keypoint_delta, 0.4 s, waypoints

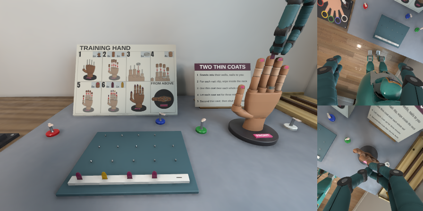R 293 4 357, 3 99 16, 78 -12 61, 0, tips 0 -4 145, 12 5 146, -12 4 146. L -190 -145 101, 0 100 0, 94 0 34, 126, tips 0 75 145, 12 -74 147, -12 -74 147. Base. Head -20 24. Camera 261, 0 41 91, 100 0 0

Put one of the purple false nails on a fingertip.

R500504505499501492499502492t500507497i500495497m500495498 L500500500 B500500500 E500500
